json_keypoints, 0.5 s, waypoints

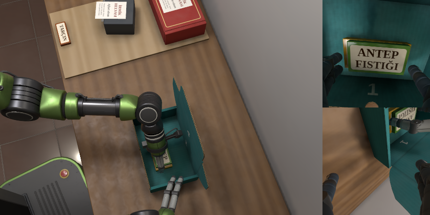R 531 -306 111, 60 37 -71, 27 74 61, 126, tips 0 -75 145, 12 74 147, -12 74 147. L 550 -121 46, 0 0 -100, -22 -98 0, 113, tips 0 65 146, 12 -65 146, -12 -65 146. Base. Camera 433 -381 1208, 16 31 -94, 89 -46 0
{"right": {"points": [458.3, -349.8, 195.8, 511.2, -360.3, 66.0, 550.4, -251.6, 155.5], "thumb": [0.0, -74.9, 145.3], "index": [11.5, 74.0, 146.9], "middle": [-11.5, 74.4, 147.0]}, "left": {"points": [550.5, -121.1, 165.9, 535.7, -185.4, 45.7, 564.7, -56.1, 46.0], "thumb": [0.0, 64.5, 145.5], "index": [11.5, -64.9, 146.5], "middle": [-11.5, -65.3, 146.4]}, "base": [0.0, 0.0, 0.000]}

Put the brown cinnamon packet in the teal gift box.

{"right": {"points": [458.1, -349.5, 195.9, 511.1, -360.1, 66.2, 550.2, -251.3, 155.6], "thumb": [0.0, -75.5, 146.1], "index": [11.5, 73.9, 146.9], "middle": [-11.5, 74.3, 147.1]}, "left": {"points": [550.3, -121.6, 210.3, 535.5, -185.4, 90.2, 564.3, -57.2, 90.5], "thumb": [0.0, 64.4, 145.5], "index": [11.5, -63.8, 146.5], "middle": [-11.5, -63.7, 146.4]}, "base": [0.1, 0.1, 0.000]}
